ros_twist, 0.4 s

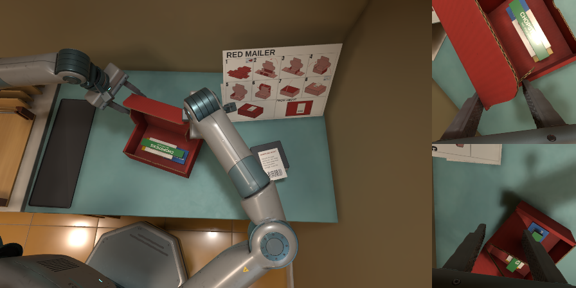R 683 -97 998, 19 26 -95, -85 -43 -29, 63. L 658 121 996, 24 -22 -95, -93 23 -29, 63. Base. Camera 395 -320 1759, 31 15 -94, 44 -90 0

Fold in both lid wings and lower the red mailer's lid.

right_twist: {linear: {x: -0.100, y: -0.016, z: -0.072}, angular: {x: 0.00, y: 0.03, z: 0.00}}
right_gripper: {position: 0.050}
left_twist: {linear: {x: -0.103, y: -0.004, z: -0.072}, angular: {x: 0.01, y: 0.03, z: 0.00}}
left_gripper: {position: 0.050}
cmd_vel: {linear: {x: 0.000, y: 0.000}, angular: {z: 0.000}}
